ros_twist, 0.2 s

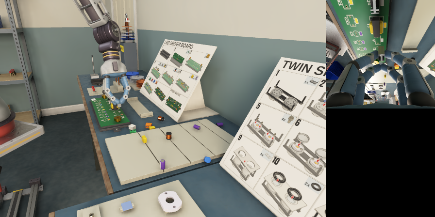R 602 -278 73, -26 -27 -93, 69 -72 1, 7, tips 19 -9 147, 18 14 147, -18 5 145, -18 -5 145. Base. Camera -45 -692 339, 87 32 -37, 35 -94 0

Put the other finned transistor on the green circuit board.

twist: {linear: {x: 0.007, y: 0.044, z: -0.061}, angular: {x: 0.00, y: 0.00, z: 0.00}}
gripper: {position: 0.000}
thumb: {thumb_x: 0.000, thumb_y: 0.000, thumb_z: 0.000}
index: {index_x: 0.000, index_y: 0.000, index_z: 0.000}
middle: {middle_x: 0.000, middle_y: 0.000, middle_z: 0.000}
ring: {ring_x: 0.000, ring_y: 0.000, ring_z: 0.000}
cmd_vel: {linear: {x: 0.000, y: 0.000}, angular: {z: 0.00}}
